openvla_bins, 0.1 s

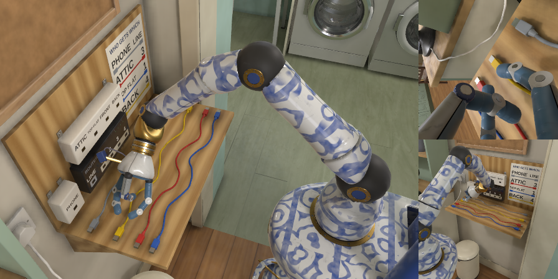R -211 177 892, -28 95 -10, 18 15 97, 31, tips 0 29 102, 18 10 146, -18 10 146. Base. Camera 827, 0 -68 -73

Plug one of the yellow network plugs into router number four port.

128 130 128 128 128 128 55 128 128 128 128 128 128 128 128 128 128 128 128
